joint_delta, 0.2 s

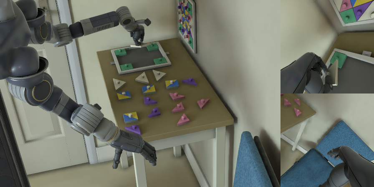R joints -36 36 91 133 -4 -111 -64, 342 -318 92, 0 0 -100, 100 0 0, 96, tips 15 -12 123, 21 106 124, 4 106 125, -13 107 122, -28 104 102. L joints 64 62 -69 63 25 -69 55, 553 578 50, 2 4 -100, -53 -85 -4, 0, tips 18 -34 106, 19 -56 108, 7 -43 69, -10 -41 61, -21 -40 56. Torso joints 528. Base. Camera 226 -1346 1001, 13 83 -54, 97 -21 -9

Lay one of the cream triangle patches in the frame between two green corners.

R501500500500500500500500 L502494509468471492542499t500498499i501502499m500500500r500500499l500500500 B500500500
